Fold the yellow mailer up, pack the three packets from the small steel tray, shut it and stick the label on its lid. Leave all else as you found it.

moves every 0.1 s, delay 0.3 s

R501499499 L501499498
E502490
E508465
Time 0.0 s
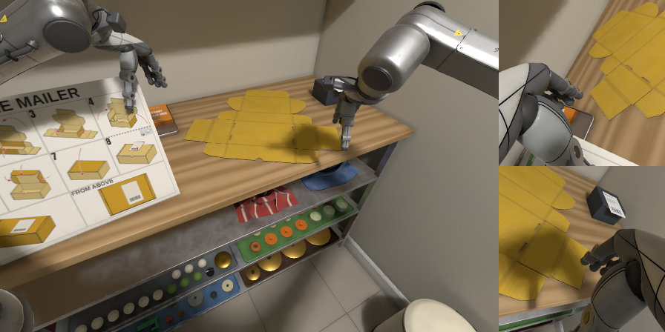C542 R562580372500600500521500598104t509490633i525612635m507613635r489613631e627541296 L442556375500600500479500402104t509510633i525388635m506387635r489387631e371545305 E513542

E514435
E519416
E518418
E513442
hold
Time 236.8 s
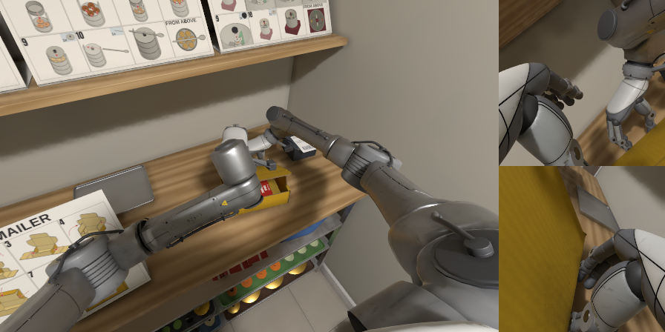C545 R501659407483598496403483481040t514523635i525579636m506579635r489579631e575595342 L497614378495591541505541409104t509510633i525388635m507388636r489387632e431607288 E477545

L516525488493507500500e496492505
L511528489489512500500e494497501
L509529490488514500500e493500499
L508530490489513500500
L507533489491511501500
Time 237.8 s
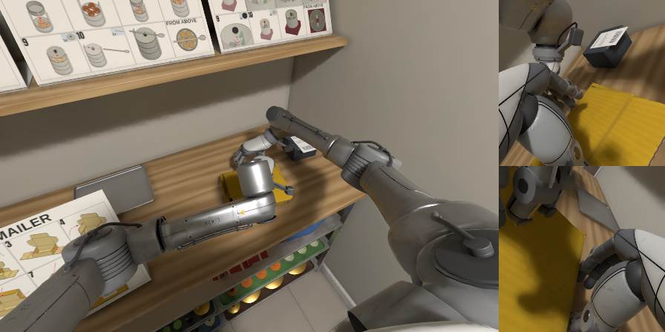C545 R501659407483598496403483481040t514523635i525579636m506579635r489579631e575595342 L516642371500598518479517404104t509509633i525388635m507388636r489387632e435604290 E477545

L499499498500500500500
hold
hold
L499505498508501497500
R500499498 L499511496516502495500t500499500
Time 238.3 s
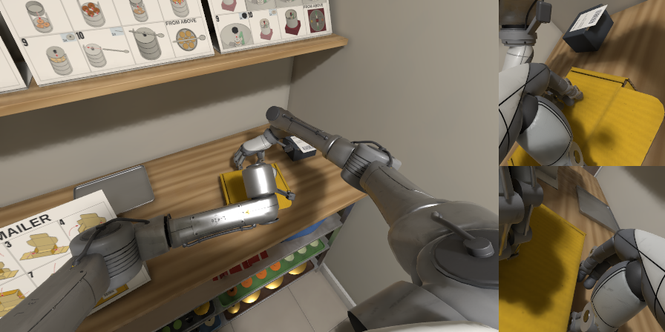C545 R501659407483598496403483481040t514523635i525579636m506579635r489579631e575595342 L517651369495599509476507403104t509511632i525388635m507388636r489387632e438602292 E477545

L498513492518503493500t500498500
L498512490518503491500t501496501
R500499498 L498511490518505489500t501495501
L498512490517506488500t501495501e484528469
L497511491516506488500e487528468
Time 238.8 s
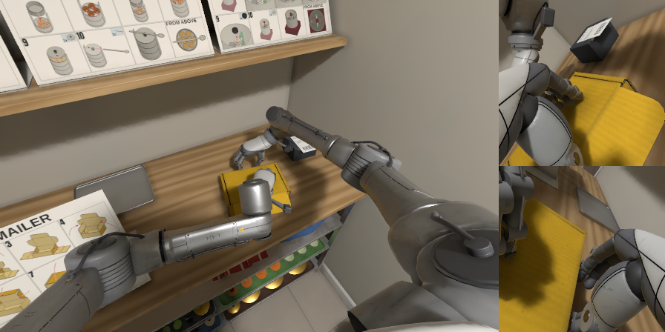C545 R501659407483598496403483481040t514523635i525579636m506579635r489579631e575595342 L517653369501597525475525407104t509512632i525388635m507388636r489387632e433609286 E477545

L496509492516507487500e492529465
L494505498514507488500
L494501504511508490500t500499501
L494495510506506493500
L494490513501505497500t500498501
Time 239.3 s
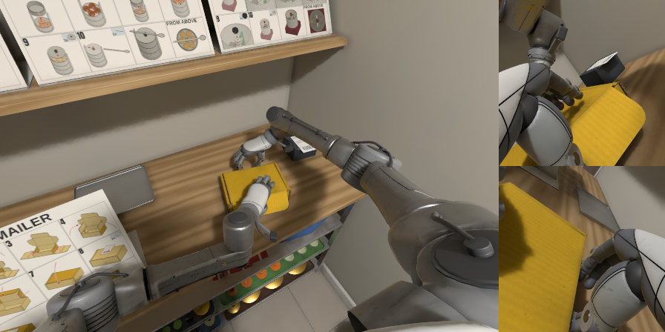C545 R502659407483598496403483481040t514523635i525579636m506579635r489579631e575595342 L517657366522584550474555420103t509507633i525388635m507388636r489387632e426623271 E477545

L495485515499504500500
Ri502499500 L497481513499505502500
L499479509498505503500
L499478507498505503500t501494501
L498478506499505501500
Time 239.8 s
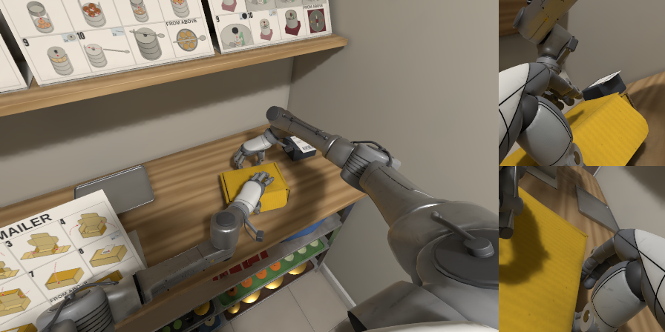C545 R502659407483598496403483481040t514523635i524579636m506579635r489579631e575595342 L516654370535578552472562426104t509512632i525388635m507388636r489387632e424624269 E477545

L498480505500506500500e490479515
L499484507501506502500e493477517
Ri502500500 L500490509500505506500
L502496512499502512500
L503500513499500517500
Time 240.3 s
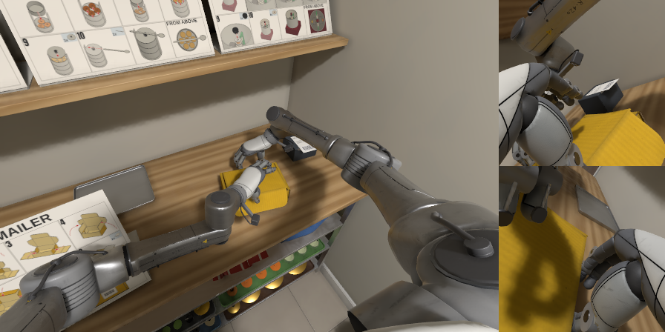C545 R502659407483598496403483482040t514522635i524579636m506579635r489579631e575595342 L516644373537581546464558427104t509509633i525388635m507388636r489387632e418611280 E477545

L503502511498497519500
L501504509497495519500
Ri503499500 L500505508497494518500
L499505506498494517500
Ri503498500 L499504504498496515500e527475514
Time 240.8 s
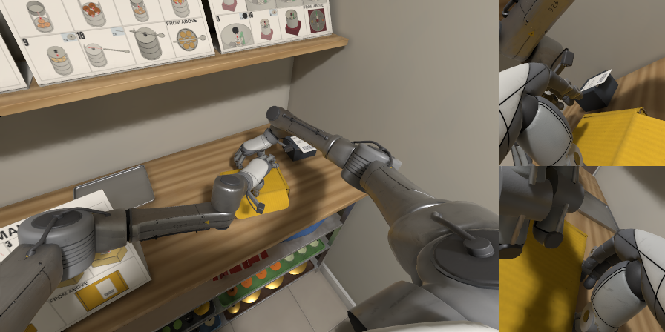C545 R502659407483598496403483482040t514522635i524579636m506579635r489579631e575595342 L518644377520589542452546425104t509510632i525388635m507388636r489387632e420591295 E477545

L502504498497497512500
L502503496497497509500
L502502494496497507500
L503501493493498505500
Ri499499500 L503501492490498504500
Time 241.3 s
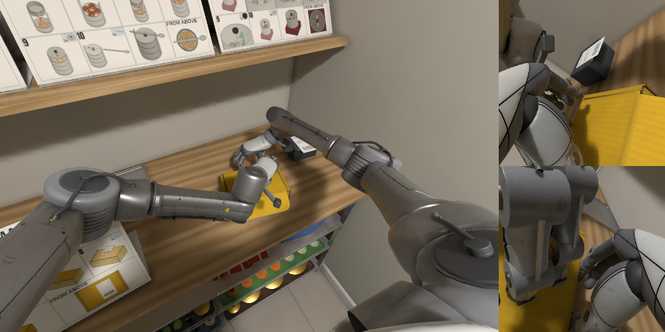C545 R502660406483598496403483481040t514522635i527578636m506579635r489579631e575595342 L517647380491593536450527418102t509506633i525388635m507388636r489387632e433577303 E477545

Ri499499499 L502501493486498503500t499503500
L502501493483499501500t499504500
Ri499500500 L501502496483499502500t499504500
L501504498485499503500e520498501
L501503498491499502500e514505499
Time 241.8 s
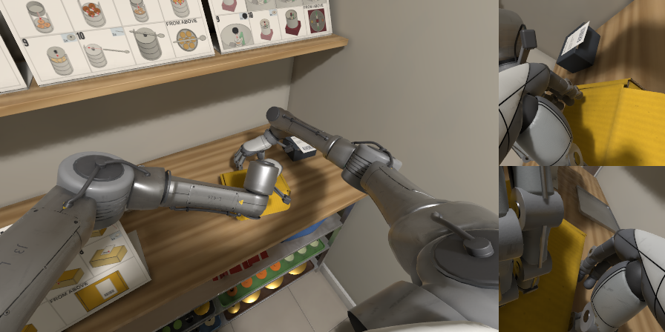C545 R502660406483598496403483481040t514522635i526578635m506579635r489579631e575595342 L518649376482596520452509413102t509506633i525388635m507388636r489387632e440571306 E477545

Ri500501500 L500502497
Li501501500
hold
Li502501501
L499503497498500501500
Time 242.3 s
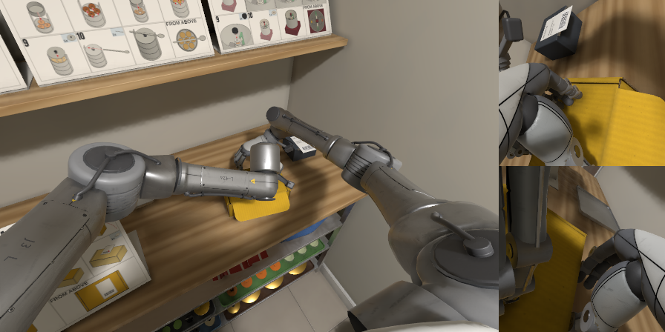C545 R502660406483598496403483481040t514522635i525578635m506579635r489579631e575595342 L519650375479598500454491412104t509510633i524387634m506387635r489387632e446568307 E477545

Lm502501500
R501499499
Li502502501m502502501
hold
hold
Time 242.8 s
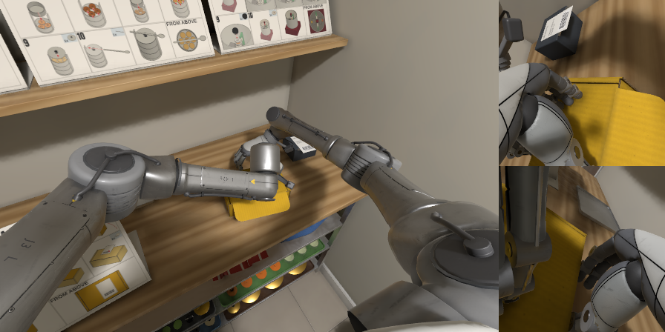C545 R502660406483598496403483481040t514522635i525579635m506579635r489579631e575595342 L519650375480598501454491412104t509510633i524386634m506386635r489387632e446568307 E477545

L497505493503496497500i502502501
L495506489508492493500
L494507487510490490500
L494506487510490489500i500502501
L495505487511491489500
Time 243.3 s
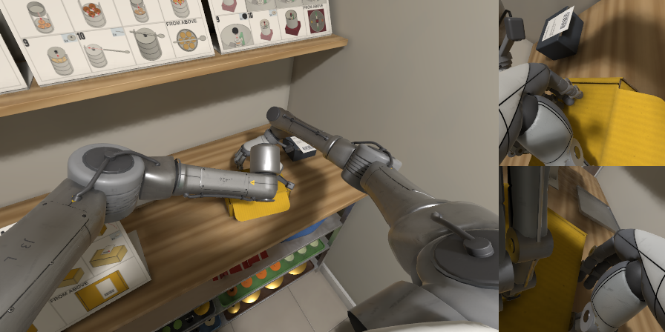C545 R502660407483598496403483481040t514522635i525579635m506579635r489579631e575595342 L518650375481598502455494411104t509510633i526387635m507386635r489387632e444569307 E477545

L496505488513492490500i499501500m499500500
L498506488514496490500i499498499
L499508489515500490500i499497499m499499499e484533482
L498508489516504490500e483532481
L498508489516505489500e482534477
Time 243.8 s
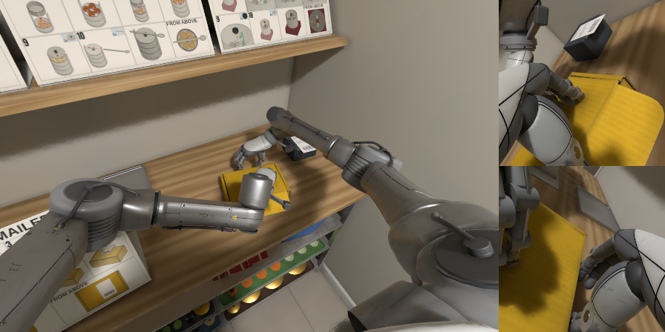C545 R502660406483598496403483481040t514522635i525579635m506579635r489579631e575595342 L517653370498598521472519406104t509510633i526391636m508388636r489387632e432585300 E477545

L497509489515506488500t500499500e483535474
L497508490515507488500e485534473
L495506495514508488500e487529474
L494504500512508488500e491524478
L495503502508505492500
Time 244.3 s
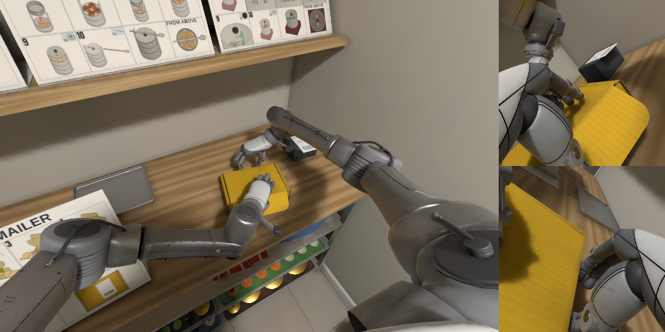C545 R502659406483598496403483481040t514522635i525579635m506579635r489579631e575595342 L517656366516588545474548416104t509511633i525390636m507387635r489387632e423601290 E477545

Lt500497501
Lt501496501
hold
L499499498t501495501
L499500497502500501500t501494501
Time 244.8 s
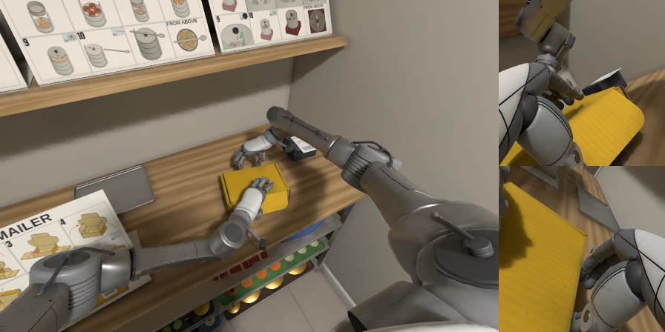C545 R502660407483598496403483481040t514522635i525579635m506579635r489579631e575595342 L517658366533576556475564428104t508513632i525390636m507387635r489387632e420611281 E477545

L500500496504500503500
Ri500499501 L501501495505499504500t501495501
L502501495505499504500t501496501
L502496497504498505500t500498500
L501490500503496506500
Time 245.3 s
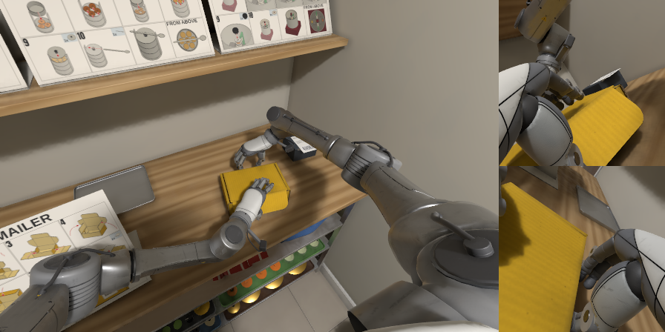C545 R502660407483598496403483481040t514522635i525579635m506579635r489579631e575595342 L516659366531575558474565429104t509509632i525390636m507387635r489387632e420611281 E477545

Ri501499499 L501487502502496507500
L501487503502496507500
L501487503501497506500
L501487503500498505500
L500488503500498504500i500498499e503490509
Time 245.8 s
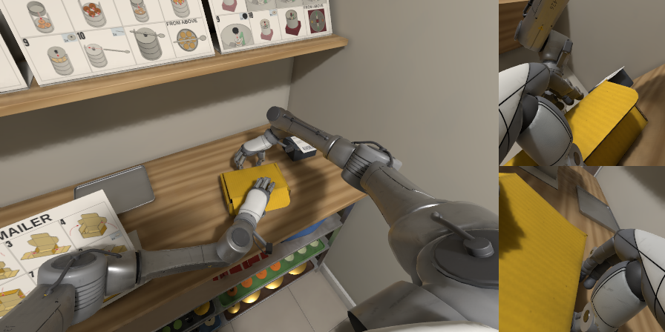C545 R502660407483598496403483481040t514522635i524579636m506579635r489579631e575595342 L517656366520575564471567431102t509506633i525389635m507387635r489387632e422612282 E477545

L500488503500498503500
L500492502500499502500
Lt500499501i500496499
Li500495498
Li500495498
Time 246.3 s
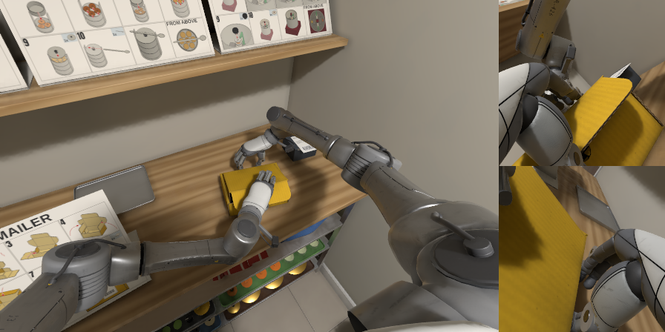C545 R502660407483598496403483481040t514522635i525579635m506579635r489579631e575595342 L517650368511576565469564430101t509507633i525391636m507387635r489387632e424608285 E477545

Lt500499500i500498499
hold
L500499497498500500500
L501498492491499499500i501496499
L503499488484498498500
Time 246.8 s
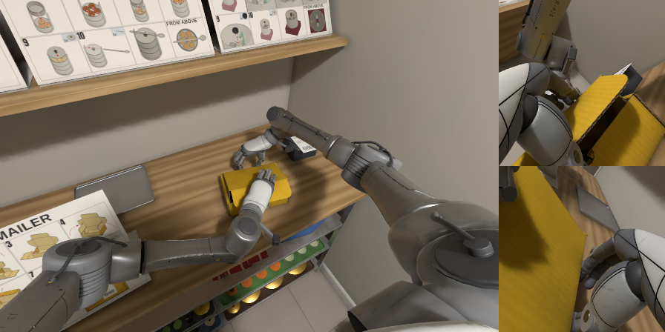C545 R502660407483598496403483481040t514522635i525579635m506579635r489579631e575595342 L517650368510576564469564430102t509506633i524390635m507387635r489387632e424607286 E477545

L503501488481497499500t500503500i501496499e502487510
L504502491481496501500t499504500e506483514
L503503495481496504500i501501500
L502502499482496506500i501503501
L501502503485497507500
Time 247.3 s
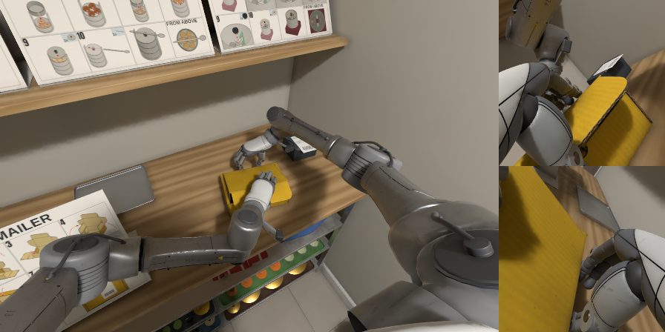C545 R502660406483598496403483481040t514522635i525578635m506579635r489579631e575595342 L518650364510586549472550418104t509507633i525385634m507387635r489387632e424605288 E477545

L499502507489497506500i500503501
L497502512494498503500m500501501
L495502513499500500500
L494504510504501497500
L495506504509502495500i499501501e493513491
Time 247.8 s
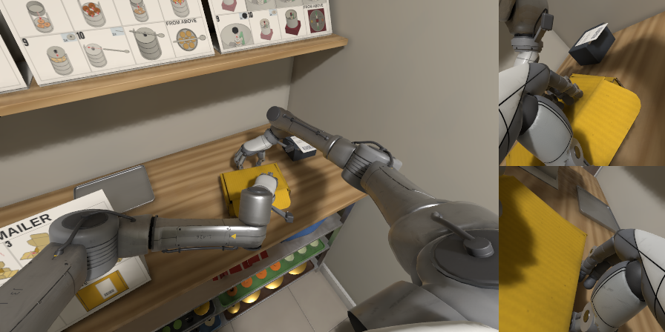C545 R502659407483598496403483481040t514522635i525578635m506579635r489579631e575595342 L518653364500597523475522406104t509510633i526386634m507387635r489387632e430596295 E477545

Ri500501501 L497507496513503493500e488522484
L498508491516504491500e486529478
L498509490516506489500i500499500
L497508490515507487500
Ri500499499 L496509491514508487500
